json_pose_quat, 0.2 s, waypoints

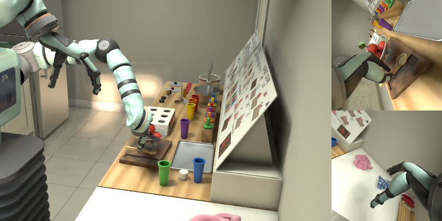R 481 -290 463, 0 0 -100, 100 0 0, 81, tips 13 -10 103, 18 89 104, 3 90 105. L 494 227 60, -24 8 -97, -8 -99 -7, 0, tips 12 -30 104, 13 -47 106, 5 -37 55. Base. Camera 795 -970 697, -16 92 -36, 98 18 3
{"right": {"position": [0.481, -0.290, 0.463], "rotation": [0.001, -0.707, -0.707, 0.000], "gripper": 0.081, "thumb": [0.013, -0.010, 0.103], "index": [0.018, 0.089, 0.104], "middle": [0.003, 0.090, 0.105]}, "left": {"position": [0.494, 0.227, 0.060], "rotation": [0.038, -0.991, 0.036, 0.122], "gripper": 0.000, "thumb": [0.012, -0.030, 0.104], "index": [0.013, -0.047, 0.106], "middle": [0.005, -0.037, 0.055]}, "base": [0.000, 0.000, 0.000]}

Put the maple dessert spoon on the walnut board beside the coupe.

{"right": {"position": [0.480, -0.291, 0.463]}, "left": {"position": [0.494, 0.229, 0.047], "rotation": [0.036, -0.991, 0.042, 0.118], "thumb": [0.013, -0.038, 0.102], "index": [0.014, -0.038, 0.102], "middle": [0.005, -0.037, 0.054]}, "base": [0.000, -0.001, 0.000]}
